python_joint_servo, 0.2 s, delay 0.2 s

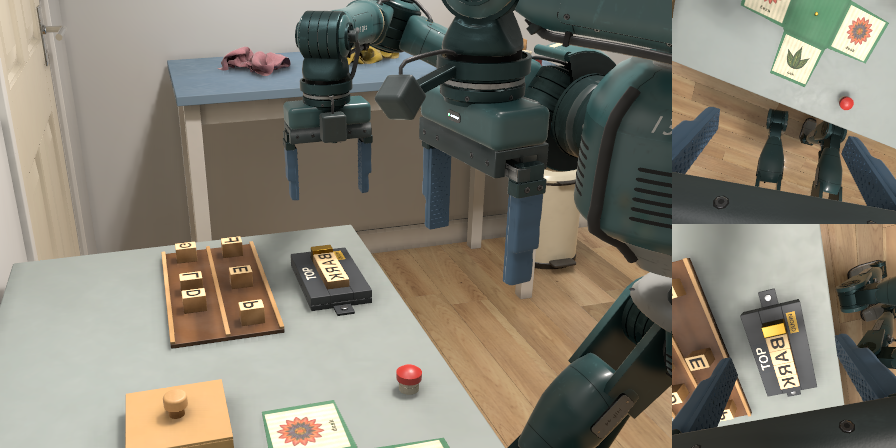R joints 128 62 -112 115 -69 94 150, 388 -277 127, -1 0 -100, -99 17 1, 88. L joints 134 35 -110 89 -55 98 -130, 448 175 239, 0 0 -100, 0 -100 0, 110. Torso joints 259. Base. Camera 783 671 502, -36 -85 -39, -92 40 -2
right.servo_j([2.236, 1.078, -1.961, 2.001, -1.210, 1.641, 2.616])
right.gripper.move(0.088)
left.servo_j([2.336, 0.609, -1.915, 1.550, -0.963, 1.712, -2.267])
left.gripper.move(0.110)
torso.move(0.259)
base.move(0.000, 0.000, 0.000)

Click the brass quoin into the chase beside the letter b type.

finish()
